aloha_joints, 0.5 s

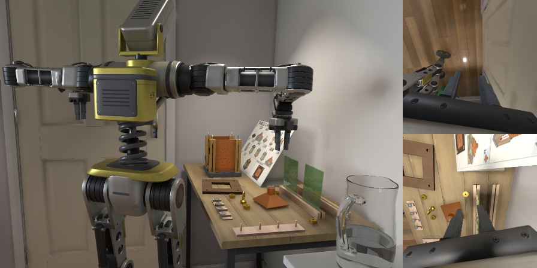R joints 76 94 -87 104 -91 80 -28, 330 -491 981, 0 0 -100, 61 -79 0, 31. L joints 81 100 -75 117 -86 95 114, 297 455 1071, 0 0 -100, 99 13 0, 39. Torso joints 488. Base. Camera -884 -468 1199, 96 26 -14, 26 -97 2
[1.418, 1.753, -1.306, 2.038, -1.494, 1.659, 1.997, 0.35, 1.331, 1.643, -1.518, 1.812, -1.596, 1.389, -0.482, 0.28, 0.488, 0.000, 0.000, 0.000]

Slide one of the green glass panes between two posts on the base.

[1.418, 1.753, -1.306, 2.038, -1.494, 1.659, 1.997, 0.35, 1.302, 1.731, -1.528, 1.749, -1.564, 1.347, -0.431, 0.28, 0.488, 0.000, 0.000, 0.000]
